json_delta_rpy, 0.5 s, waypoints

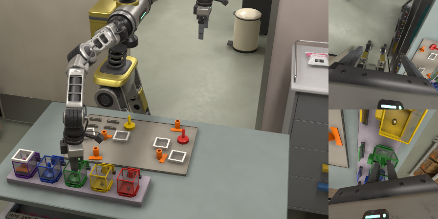R 89 -798 88, -9 -5 -99, 50 -87 -1, 20. L 400 -53 307, 0 0 -100, 0 -100 0, 110. Base. Camera 676 -1867 1123, -20 80 -56, 97 24 0

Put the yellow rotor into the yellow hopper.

{"right": {"position": {"x": 2.4, "y": 7.6, "z": 35.8}, "rotation": {"roll": 0.4, "pitch": 0.0, "yaw": 0.5}}, "left": {"position": {"x": -0.1, "y": 0.2, "z": 0.1}}}
